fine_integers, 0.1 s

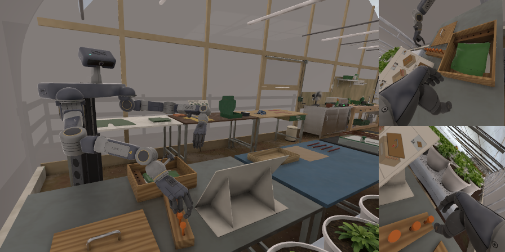R 762 -320 133, 17 -2 -98, 97 -16 17, 35, tips 15 22 124, 24 72 125, 6 72 125, -10 40 66, -21 39 59. L 614 230 199, -1 0 -100, -9 100 0, 58, tips 15 -10 124, 21 -83 125, 4 -84 125, -13 -84 122, -28 -85 109. Base. Camera 1006 -855 589, -37 90 -23, 92 39 3
76216,-31956,13318,22956,19422,1742,3478,1486,2184,12399,2370,7167,12500,621,7158,12541,-974,3995,6649,-2144,3922,5924,61408,22978,19909,1449,-31305,-5,5822,1536,-1001,12392,2090,-8283,12515,413,-8363,12503,-1267,-8364,12165,-2773,-8539,10917,0,0,0

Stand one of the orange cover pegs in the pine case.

76383,-31813,11414,22884,19444,1707,3528,1498,2156,12403,2369,7215,12496,612,7202,12472,-977,4000,6665,-2121,3923,5916,61407,22951,19909,1448,-31301,-4,5889,1542,-980,12390,2094,-8288,12512,416,-8369,12499,-1291,-8315,12218,-2810,-8505,10914,0,0,0
